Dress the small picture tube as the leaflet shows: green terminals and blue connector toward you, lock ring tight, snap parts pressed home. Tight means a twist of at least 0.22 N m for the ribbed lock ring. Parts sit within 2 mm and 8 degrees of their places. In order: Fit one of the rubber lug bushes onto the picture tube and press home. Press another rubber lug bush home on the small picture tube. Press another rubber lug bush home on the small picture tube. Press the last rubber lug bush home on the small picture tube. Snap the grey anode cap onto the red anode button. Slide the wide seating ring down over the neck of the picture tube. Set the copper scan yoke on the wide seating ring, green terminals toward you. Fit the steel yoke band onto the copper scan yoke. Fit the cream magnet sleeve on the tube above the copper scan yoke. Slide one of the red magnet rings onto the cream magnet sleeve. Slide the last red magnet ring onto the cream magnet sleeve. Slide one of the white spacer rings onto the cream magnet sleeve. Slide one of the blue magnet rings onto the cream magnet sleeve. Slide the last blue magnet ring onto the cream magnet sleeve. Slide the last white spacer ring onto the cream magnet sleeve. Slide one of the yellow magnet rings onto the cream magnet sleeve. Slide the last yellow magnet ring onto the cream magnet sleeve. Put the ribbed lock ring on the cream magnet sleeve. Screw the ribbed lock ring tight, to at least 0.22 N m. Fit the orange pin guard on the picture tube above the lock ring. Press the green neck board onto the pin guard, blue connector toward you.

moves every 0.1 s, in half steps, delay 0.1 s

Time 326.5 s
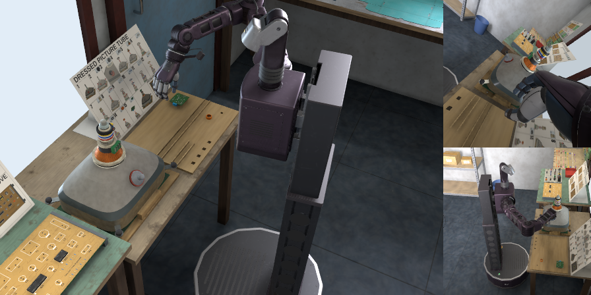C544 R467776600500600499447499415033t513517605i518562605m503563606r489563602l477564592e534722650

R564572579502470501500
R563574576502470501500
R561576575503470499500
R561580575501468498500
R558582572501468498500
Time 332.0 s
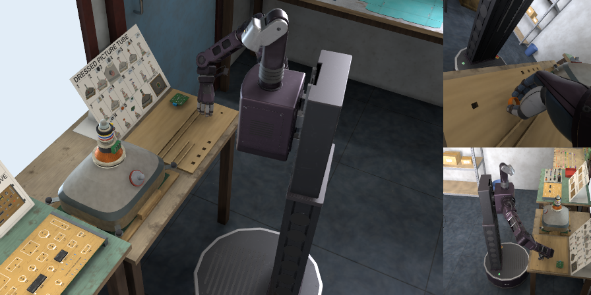C544 R500829641500600500502500400016t513525605i517553605m503555606r489548602l476549592e543741651

R454420440500532500500i500497500
R446418430500536500500t499510497i500496499m500493497
R442418424500536500500t499511497i500495499
R439420420498536499500t499512496i500494498
R439424420498538499500
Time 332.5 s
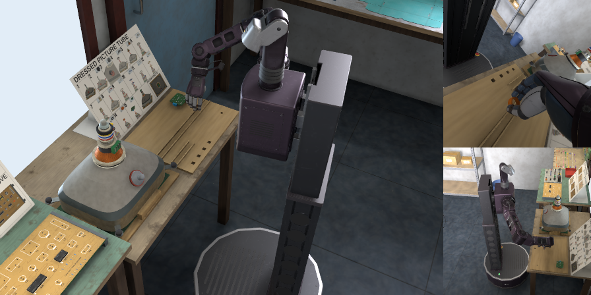C544 R489810627500600500478500402016t513525605i518553605m503555606r489548602l476549592e549736652

R437424420498538499500i500495499
R436426417500538500500t500512497
R434426416499538502500
R436430417499538502500
R436430417497538501500e436458491
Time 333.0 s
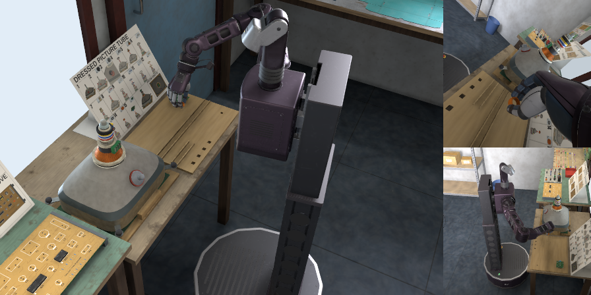C544 R472791606500600501447500415016t513525605i518553605m503555606r489548602l476549592e540730651

R435430414498538499500e425450486
R433430414498538499500e418446479
R433432414500538500500e413448470
R433434414500538500500e409444459
R433434414499538502500
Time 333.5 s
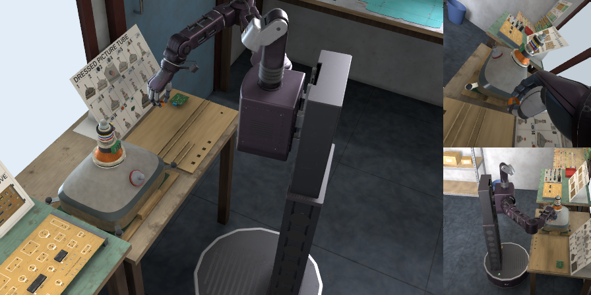C544 R457775587500600500424500435016t513525605i518553605m503555606r489548602l476549592e519717645

R433436414499540502500m501492497
R434436412499538502500
R434438412500538500500
R432440411500538500500e420444410
R431442410499538502500e426446401
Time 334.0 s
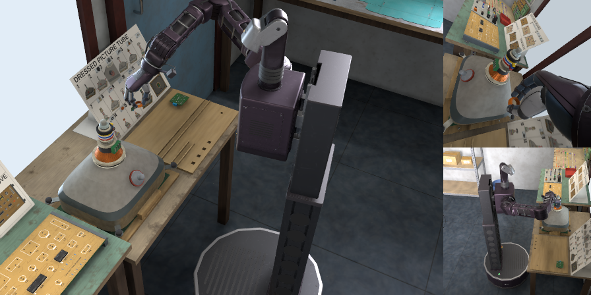C544 R442761569500600500409500458016t513525605i518553605m503555606r489548602l476549592e502708633

R431446410499538502500e434452396
R432452411499536502500e440464393
R438464418500532500500
R448482429500526500500
R463500451499518502500
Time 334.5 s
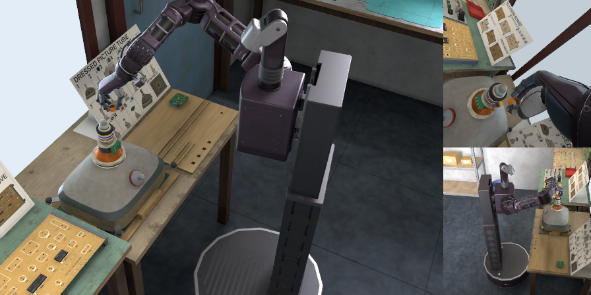C544 R426749548501600500401501487016t513525605i518553605m503555606r489548602l476549592e486697608

R478516471
R490516487
R498508495502500501500
hold
hold
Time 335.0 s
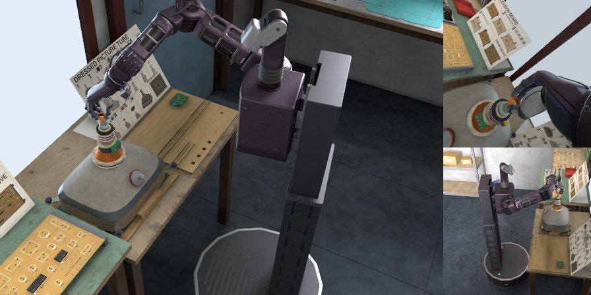C544 R420751541500600500400500495016t513525605i518553605m503555606r489548602l476549592e481699599

hold
hold
R503500499
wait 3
R505508498503500503500
R508518497504500506500
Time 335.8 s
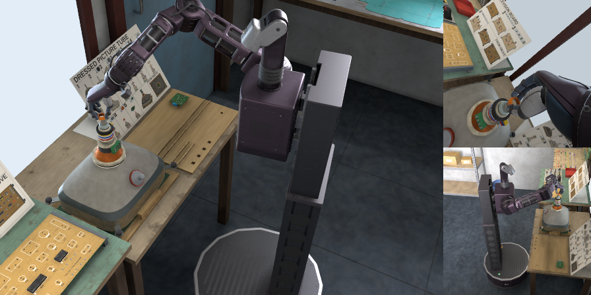C544 R420751541500600500400500495016t513525605i518553605m503555606r489548602l476549592e481699599

R508520497
R503518497
R501516498
R501516498
R503512499
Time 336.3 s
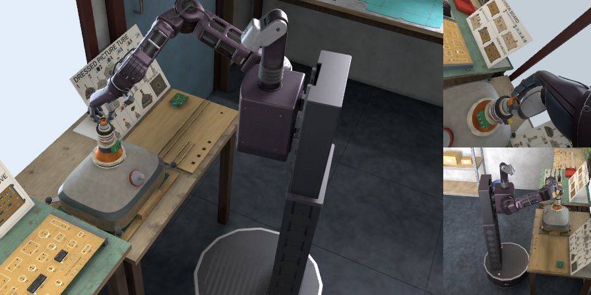C544 R421756541497600502400498495016t513525605i518553605m503555606r489548602l476549592e481700599

R503508499
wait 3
Rt500506498i499498499m500495498
Rt500499500i500499500m500499500
Rt500498500i500502500m500502500r500502500l500502500
Rt500496500i500504500m500504500r500505500l500505500
Rt500490500i500511500m500511500r500516500l499514500
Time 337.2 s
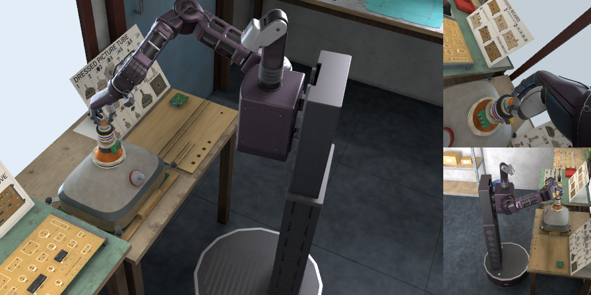C544 R421757541497600502400498495019t513523605i518554605m503556606r489549602l476550592e481701599

R501500498502500501500t500478499i500523499m500522499r500523500l500523500
Rt500477500i500524500m500520500r500528500l500526497
Rm500515499l499519497
Rl501510497
hold
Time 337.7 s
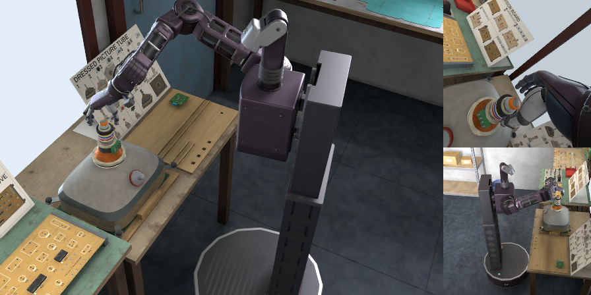C544 R421757541497600503400497495068t513499605i518580605m503579605r489580603l475580590e480701599

hold
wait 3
R501490498
R503478499e506484496
R507468510500502500500
R514464528
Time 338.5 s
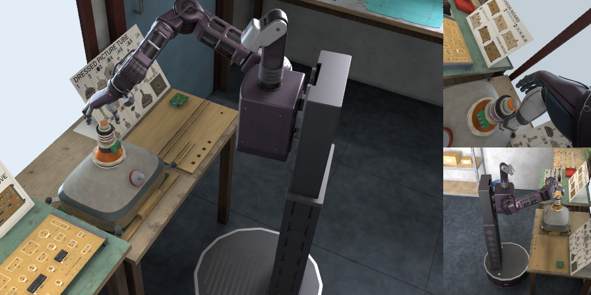C544 R421755541497600503400497495071t513498605i518581605m503581605r489581603l477581589e481700599

R522476554500506500500
R533498578500508500500
R538522596498510499500e541504580
R541536604499512497500e546512584
R541544604499512497500e550518584
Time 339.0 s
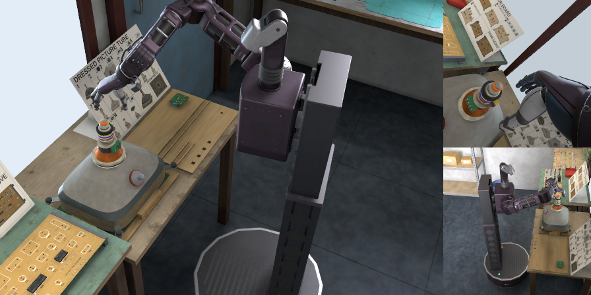C544 R426753555497600502400497500071t513498605i518581605m503581605r489581603l477581589e488697611

R542550602501512498500e550528579
R540552603501512498500e554532576
R540552601500512500500e556536571
R539554598500512500500e561538569
R541556599500512500500e564542563
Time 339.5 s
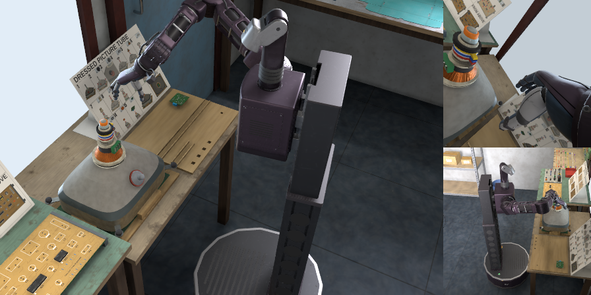C544 R437766583498600501401498511071t513498605i518581605m503581605r489581603l477581589e504706633

R539556598501512498500
R539558598501512498500
R539560598501514498500
R538558598500514500500
R538560596500512500500
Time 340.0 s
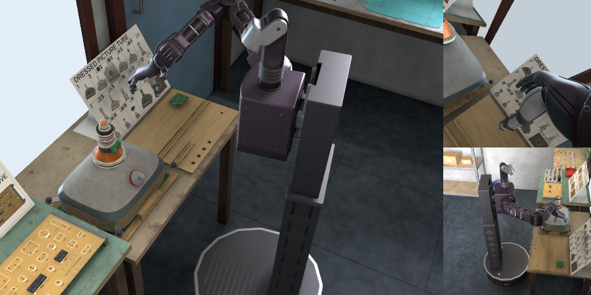C544 R445778604499600501402499520071t513498605i518581605m503581605r489581603l477581589e517715643

R538560596500512500500
R538564596500512500500
R537564595500512500500e570550520
R537566595500512500500e562548514
R537564595500512500500
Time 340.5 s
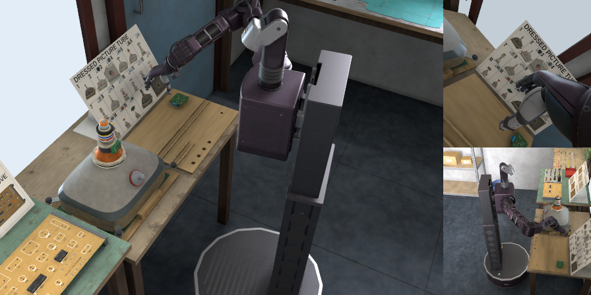C544 R454793628499600501404499530071t513498605i518581605m503581605r489581603l477581589e533726650

R537566593500512500500
R537570593501514498500
R535572588500514500500
R533574584500512500500
R528570574500510500500
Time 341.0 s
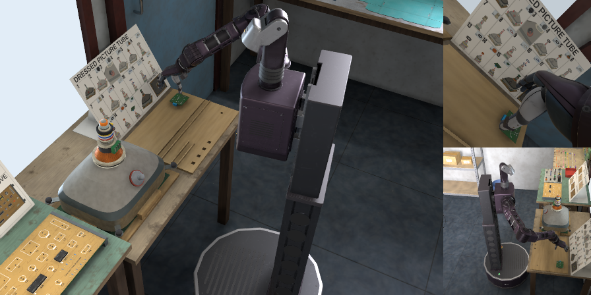C544 R463810650500600500408500540071t513498605i518581605m503581605r489581603l477581589e543733652

R525568562500510500500
R516558542500508500500
R509548524
R504532511
R503516503
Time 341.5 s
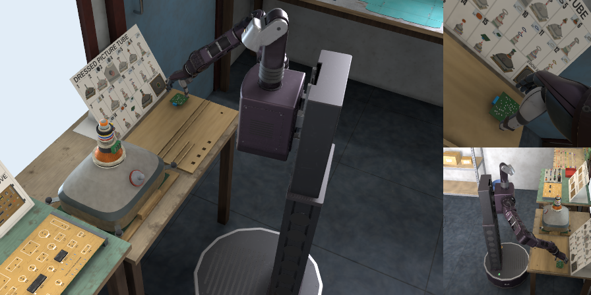C544 R468825664500600499411500545071t513498605i518581605m503581605r489581603l477581589e541739651

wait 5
R499498497
hold
hold
R500514500500504500500
R500528500500506500500
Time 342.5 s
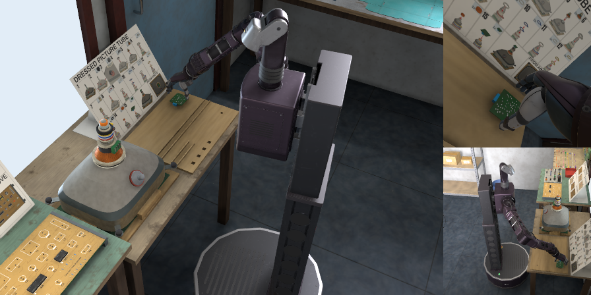C544 R468827664500600500411500546071t513498605i518581605m503581605r489581603l477581589e540740651

R500532500
R501526498
R499516497502500501500
R501510498
hold
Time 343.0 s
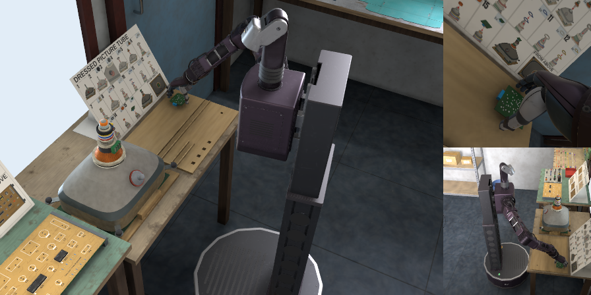C544 R468834665500600500412500548071t513498605i518581605m503581605r489581603l477581589e538744650

hold
hold
R501500498t500504500i500495500m500495500r500496500l500496502
R501502498
Rt500504500m500495500l500496502
Rt500504500i500495500m500495500r500496500l500496501
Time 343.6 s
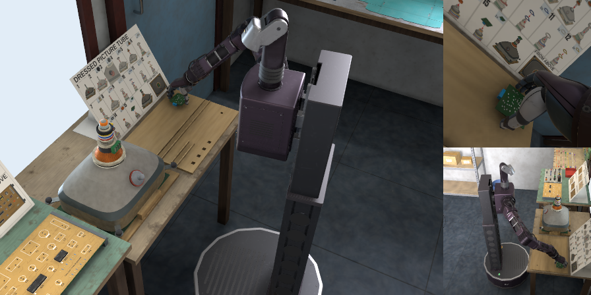C544 R468834665500600500412500548064t513500605i518577605m503577605r489579602l477579590e538744650

Rt499504500i500495500m500495500r500496500l500495501
Rm500495500r500496500l500495500
Rt500504500i500495500m500495500r500496500l500498499
Rt500499500i500495500m501500500r500496500
Ri499500500r500493500l500498499
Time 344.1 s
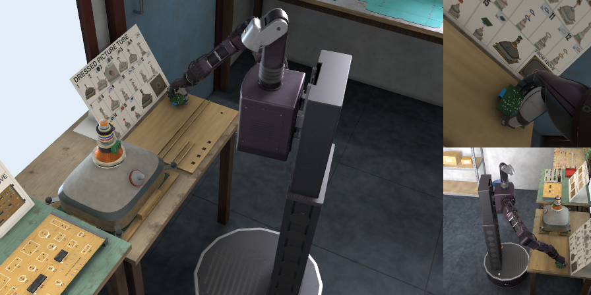C544 R468834665500600500412500548055t513504605i518572605m503572605r489573602l477570593e538745650

Rt500506500i500499500m500499500
Rt500512500i500498500m500497500r500496500
Rt500511500i500496500r501499499
Rt500510500i500495500m500497500r501498499l500499500
hold
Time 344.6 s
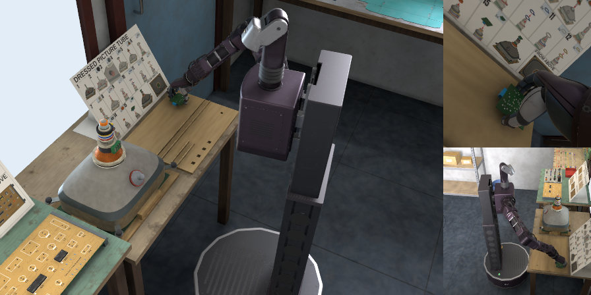C544 R468834665500600500412500548054t513504605i518571605m503571605r489570603l477568592e538745650

hold
R501494498
R501490498
R501482498
R499476497
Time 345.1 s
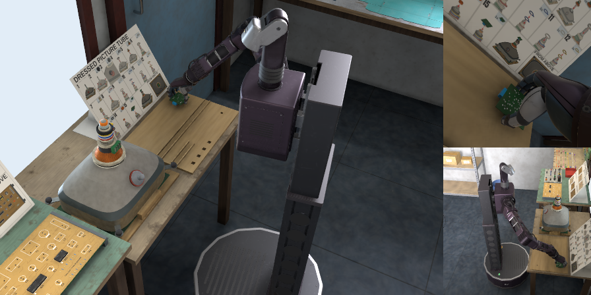C544 R468833665500600500412500548053t513504605i518570606m503570605r489570602l477567592e538744650

R498462490500498500500
R494450480500492500500
R487436461500482500500
R480426445500474500500
R472418426500468500500
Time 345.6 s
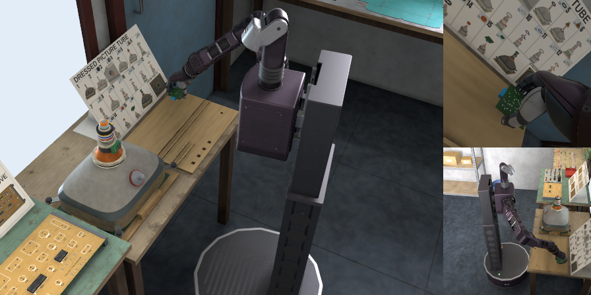C544 R466822660499600500409499541053t513504605i518570606m503570605r489570602l477567592e541739651

R470418415500464500500
R465420406500462500500
R464420403498462499500
R463422401498462499500
R463424401500462500500
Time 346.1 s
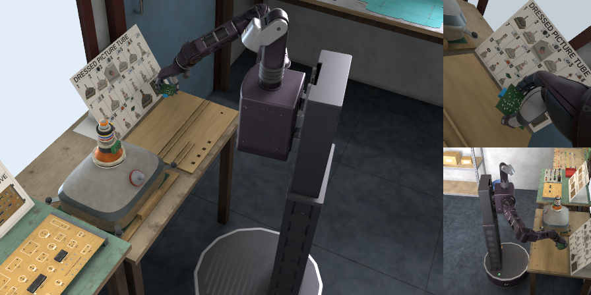C544 R458801637500600500401500510053t513504605i518570606m503570605r489570602l477567592e541732652

R463428401500462500500
R463428401500464500500e446458489
R462428398498462499500e441448485
R462430398500462500500
R464432399500462500500
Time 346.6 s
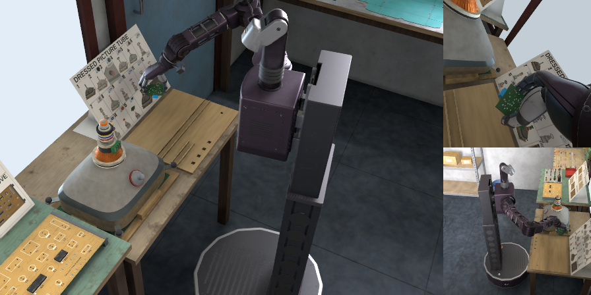C544 R449785614500600500402500479053t513504605i518570606m503570605r490570602l477567592e529722649

R462432398500464500500
R463432396498464499500
R461434395498462499500
R461434395500462500500e429462458
R463436396500462500500e429466453
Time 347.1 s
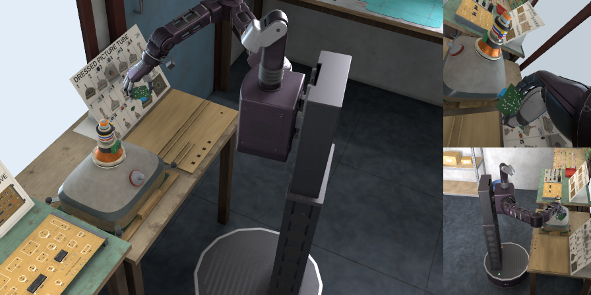C544 R440770592500600500412500453053t513504605i518570606m503570605r490570602l477567592e516715643

R464438394499464502500e430470447
R462440393499464502500e431480443
R460440393499462502500e428484435
R461442391500462500500e427488428
R461448391500462500500e429494423
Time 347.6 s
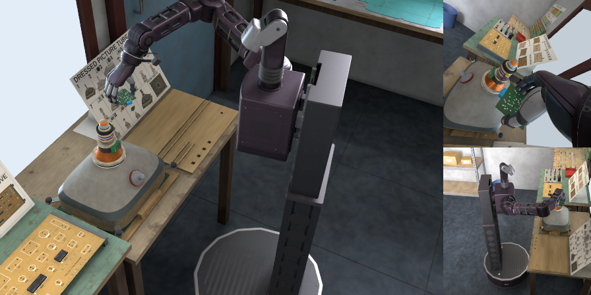C544 R431756567500600500431500428053t513504605i518570606m503570605r490570602l477567592e498708630

R463454392500464500500e433498415
R466464399499468502500e442504419
R472480415499474502500e450508425
R479500438499484502500t498509500r499498500e466512448
R487514461499492502500e479514469
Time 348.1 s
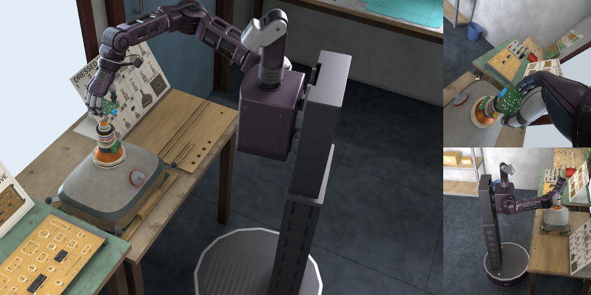C544 R423747544500600500452500412053t513504605i518570606m503570605r489570602l477567592e483708610

R495516482e489510486
R501508494500498500500e497504497
R501500498500500500500
hold
hold
R503512497499496502500t500509500r501498500
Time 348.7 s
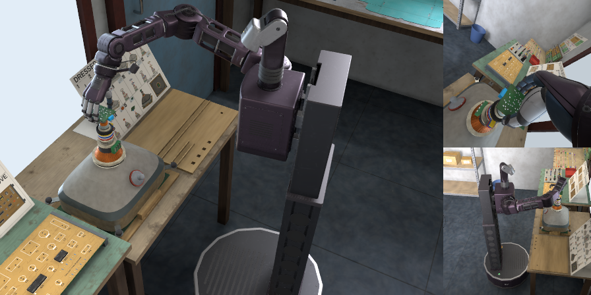C544 R421750541500600500454500411053t512504605i518570606m503570605r488570602l477567592e480710606

R505522498500492504500
R503526499501492503500
R503518499
R502514496
R503512497
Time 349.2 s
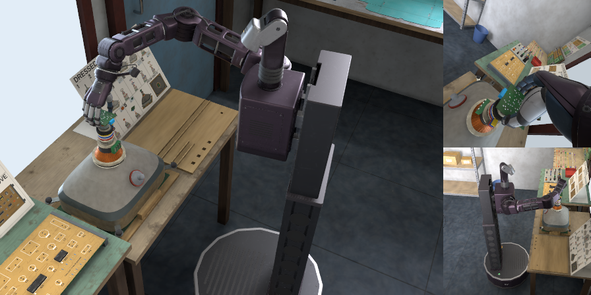C544 R421754541498600500458499409053t512504605i518570606m503570605r489570602l477567592e479713607

R501510498
R501506498
hold
hold
Rt501509500
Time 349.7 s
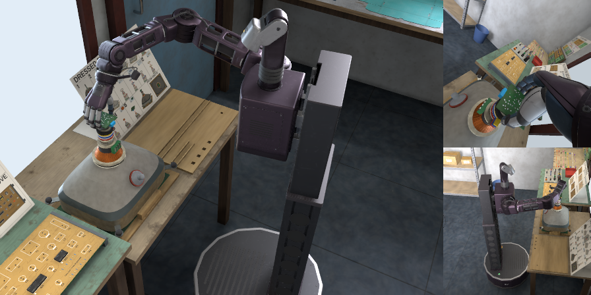C544 R421756541499600500458499409052t513505605i518570606m503570605r489570602l477567592e479714607

hold
hold
Rt500504500i500498500m500499500r500499500
Rt499500500i500499500m500501500r500501500
Rt499498500i500502500m500502500r500502500l500502500
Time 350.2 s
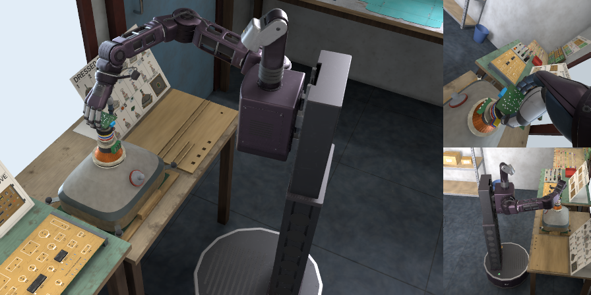C544 R421756541499600500458499409053t514504605i518570606m503570606r489570602l477567592e479714607

Rt499496500i500504500m500505500r500505500l500504500
Rt499492500i500511500m500511500r500510500l500511498
Rr500509500l500510498
Rt500498500i500506500
Rl500503499
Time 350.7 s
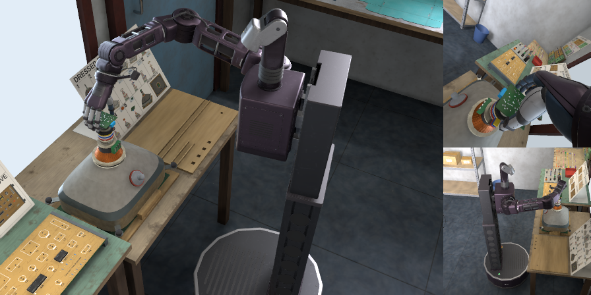C544 R421756541499600500458499409072t512496605i518580606m503580606r489580602l477578590e479714607

Rl500503499
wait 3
R503494499
R503484499
R503476499
R505474504
R508480512
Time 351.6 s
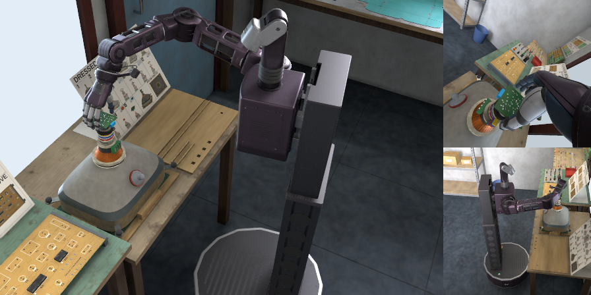C544 R421754541498600500458499409070t513498605i518581606m503581605r489581602l477582589e480713607

R511488520
R513494525
R513496530501500498500
R513500530e513496521
R511502529
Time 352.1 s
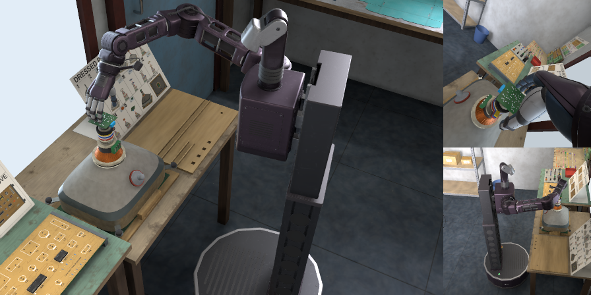C544 R423751547499600500458499409070t513498605i518581606m503581605r489581602l477582589e482712611

R510504522
R506508511
R504514502
R502516496
R502516496
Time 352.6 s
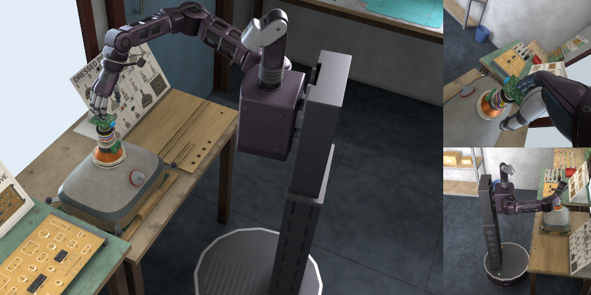C544 R425753551499600500458499409070t513498605i518581606m503581605r489581602l477582589e484713615

R502518496501500498500
R501522498
R501524498
R501524498
Rm501499502
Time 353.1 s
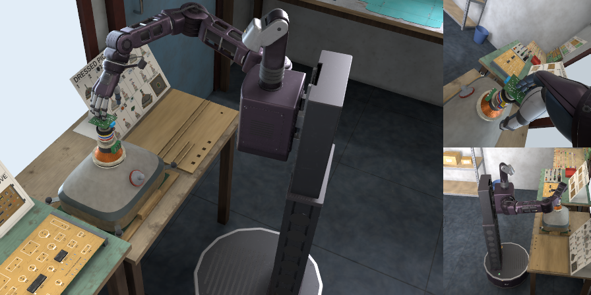C544 R425754551498600498457497410071t513498605i518581606m503581604r489581602l477582589e484714616

R500516496
R500506496
R500496496i500500499
R499486497
R502484496
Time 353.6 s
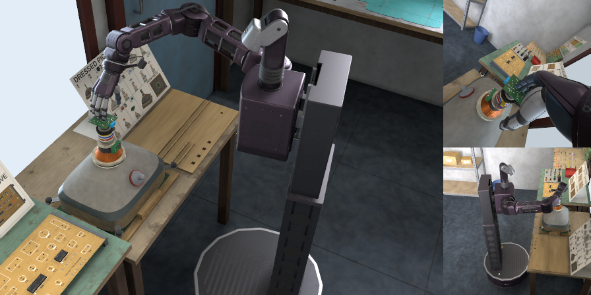C544 R425753551499600498457498410070t513498605i518580606m503581605r489581602l477582589e484714616

hold
Ri500500501m500500499
R501498498
hold
R501496498t500494499i500505500m499507500r500507500l500505498
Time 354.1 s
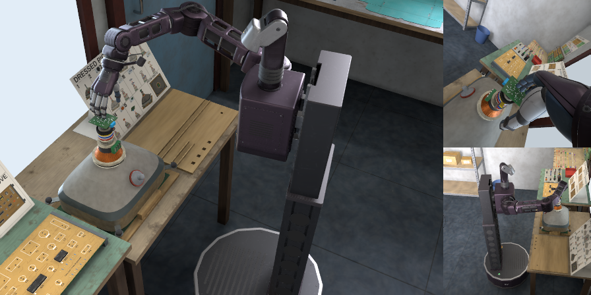C544 R425751551500600500458500409070t513498605i518581605m504580605r489581602l477582589e484712615

R502486496t500492499i500508499m499509500r500509500l500506497
R503472499t500492499
R503454503500502500500i500503499e508472497
R505444518500506500500
R511452549500516500500
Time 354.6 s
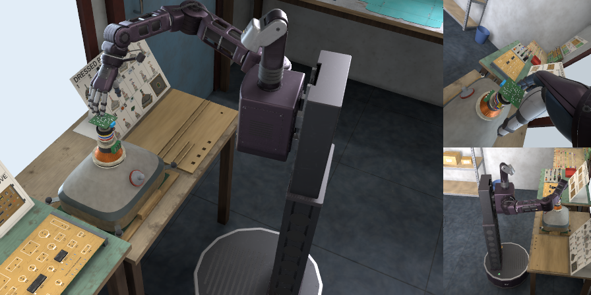C544 R425747552500600500457500410081t513490603i518588605m503589605r489590602l477587586e485710615

R517472580500528500500
R520492603500534500500
R521506606500536500500e562496567
R518512593500532500500e558498556
R515512579503526499500
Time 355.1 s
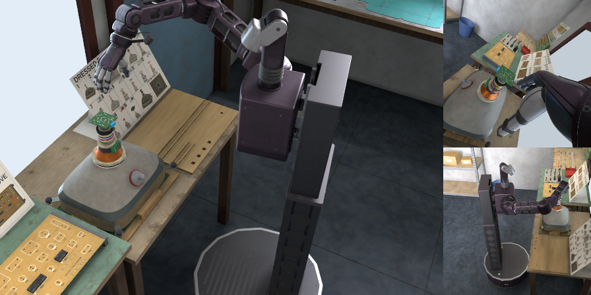C544 R428741570500600499439499420081t513489603i518588605m503589605r489590602l477588586e496707626

R512510558503516499500
R508508541
R505506522500502500500
hold
hold
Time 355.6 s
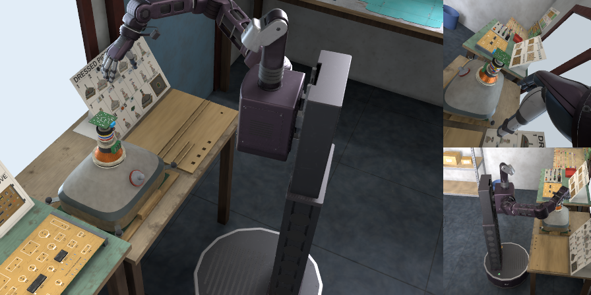C544 R431744584500600500430500429081t513489603i518588605m503589605r489590602l477588586e503708634

hold
hold
hold
R502498496
hold
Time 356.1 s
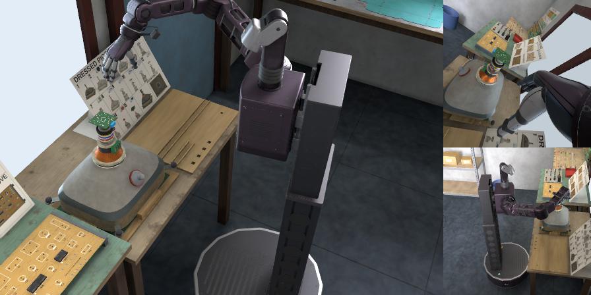C544 R431744585500600500430500429081t513489603i518588605m503589605r489590602l477588586e504708634

hold
hold
hold
hold
hold
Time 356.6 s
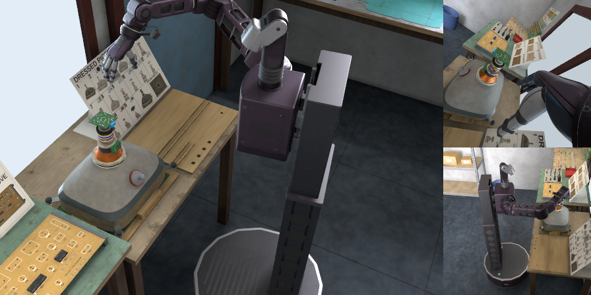C544 R431743584500600500430500429081t513489603i518588605m503589605r489590602l477588586e504708634

done
